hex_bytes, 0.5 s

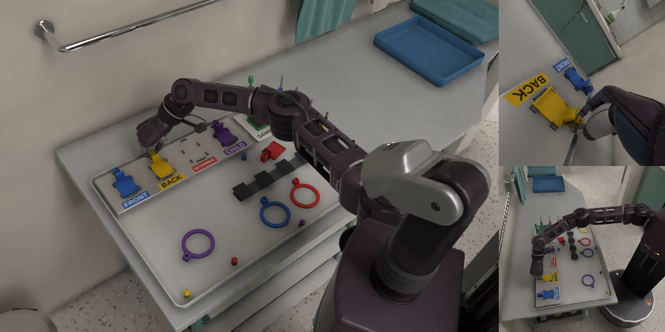R -190 881 792, -14 98 15, -80 -2 -60, 3, tips 12 29 105, 13 51 106, 6 38 52, -9 36 47, -18 35 43. Base. Camera 1684, 5 76 65, 100 -7 0

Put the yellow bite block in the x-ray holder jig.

7FE7FB8037FD8087FFE137EB7338287DC8C182C800800800800800800800800800800800800
